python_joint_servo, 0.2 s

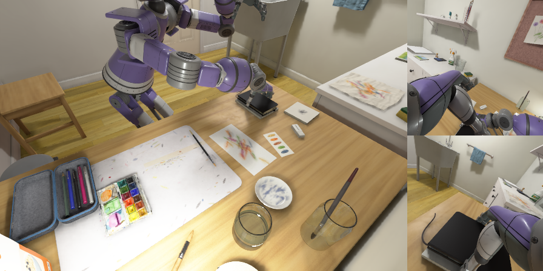R joints -63 146 75 84 107 -34 -11, 579 -26 28, -8 16 -98, 60 80 8, 96, tips 16 -12 122, 21 104 125, 4 97 125, -13 99 122. L joints 94 36 -23 133 60 -94 96, 470 55 357, 23 -76 -60, -97 -20 -11, 96, tips 15 12 123, 21 -106 124, 4 -106 125, -13 -107 122. Torso joints 400. Camera 568 -863 567, -21 68 -70, 95 30 1
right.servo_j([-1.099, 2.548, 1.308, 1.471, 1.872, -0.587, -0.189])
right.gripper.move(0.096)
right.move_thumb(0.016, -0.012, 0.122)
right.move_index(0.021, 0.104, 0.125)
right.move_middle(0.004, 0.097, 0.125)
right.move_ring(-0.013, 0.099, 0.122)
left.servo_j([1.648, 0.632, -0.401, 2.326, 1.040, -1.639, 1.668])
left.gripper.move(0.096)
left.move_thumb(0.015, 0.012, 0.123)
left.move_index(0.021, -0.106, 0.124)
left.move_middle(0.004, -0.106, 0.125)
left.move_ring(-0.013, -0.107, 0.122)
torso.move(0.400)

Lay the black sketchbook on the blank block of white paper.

right.servo_j([-1.080, 2.554, 1.275, 1.465, 1.907, -0.569, -0.210])
right.gripper.move(0.083)
right.move_thumb(0.013, -0.006, 0.123)
right.move_index(0.021, 0.097, 0.127)
right.move_middle(0.005, 0.092, 0.125)
right.move_ring(-0.012, 0.097, 0.122)
left.servo_j([1.651, 0.631, -0.401, 2.325, 1.041, -1.640, 1.668])
